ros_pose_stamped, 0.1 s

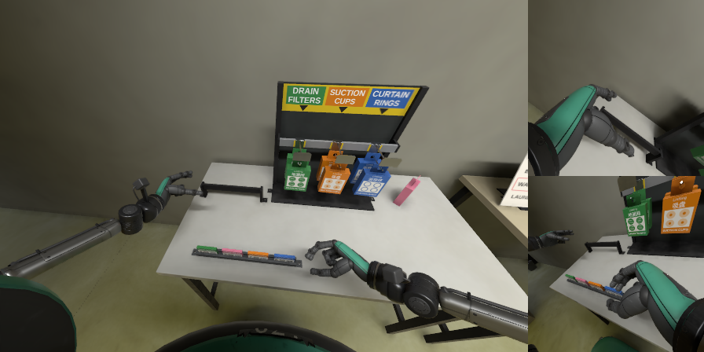R 284 -107 148, -13 80 -59, 99 16 0, 22, tips 15 28 124, 24 65 126, 6 66 125, -10 40 66, -21 39 60. L 509 309 188, 60 -71 -38, -76 -65 1, 96, tips 15 12 123, 24 -105 125, 6 -107 125, -10 -40 66, -21 -39 59. Base. Head 6 43. Camera 86 8 653, 72 7 -69, 10 -100 0
right_pose: {position: {x: 0.2838, y: -0.1068, z: 0.1477}, orientation: {x: -0.578, y: -0.679, z: -0.294, w: 0.345}}
right_gripper: {position: 0.0225}
right_thumb: {thumb_x: 0.0150, thumb_y: 0.0280, thumb_z: 0.1243}
right_index: {index_x: 0.0235, index_y: 0.0654, index_z: 0.1258}
right_middle: {middle_x: 0.0062, middle_y: 0.0656, middle_z: 0.1253}
right_ring: {ring_x: -0.0102, ring_y: 0.0405, ring_z: 0.0662}
right_little: {little_x: -0.0213, little_y: 0.0393, little_z: 0.0599}
left_pose: {position: {x: 0.5088, y: 0.3090, z: 0.1885}, orientation: {x: 0.753, y: -0.347, z: 0.505, w: 0.238}}
left_gripper: {position: 0.0960}
left_thumb: {thumb_x: 0.0152, thumb_y: 0.0123, thumb_z: 0.1230}
left_index: {index_x: 0.0243, index_y: -0.1052, index_z: 0.1245}
left_middle: {middle_x: 0.0060, middle_y: -0.1066, middle_z: 0.1254}
left_ring: {ring_x: -0.0098, ring_y: -0.0398, ring_z: 0.0661}
left_little: {little_x: -0.0211, little_y: -0.0387, little_z: 0.0592}
base: {forward: 0.0000, left: 0.0000, turn_left: 0.000}
head: {pan: 0.099, tilt: 0.751}

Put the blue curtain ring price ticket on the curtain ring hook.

right_pose: {position: {x: 0.2798, y: -0.1031, z: 0.1423}, orientation: {x: -0.579, y: -0.702, z: -0.253, w: 0.328}}
right_gripper: {position: 0.0223}
right_thumb: {thumb_x: 0.0155, thumb_y: 0.0277, thumb_z: 0.1241}
right_index: {index_x: 0.0235, index_y: 0.0651, index_z: 0.1251}
right_middle: {middle_x: 0.0062, middle_y: 0.0658, middle_z: 0.1257}
right_ring: {ring_x: -0.0102, ring_y: 0.0405, ring_z: 0.0666}
right_little: {little_x: -0.0209, little_y: 0.0393, little_z: 0.0603}
left_thumb: {thumb_x: 0.0154, thumb_y: 0.0121, thumb_z: 0.1231}
left_index: {index_x: 0.0242, index_y: -0.1054, index_z: 0.1246}
left_ring: {ring_x: -0.0098, ring_y: -0.0399, ring_z: 0.0661}
left_little: {little_x: -0.0208, little_y: -0.0386, little_z: 0.0592}
base: {forward: 0.0000, left: -0.0001, turn_left: 0.000}
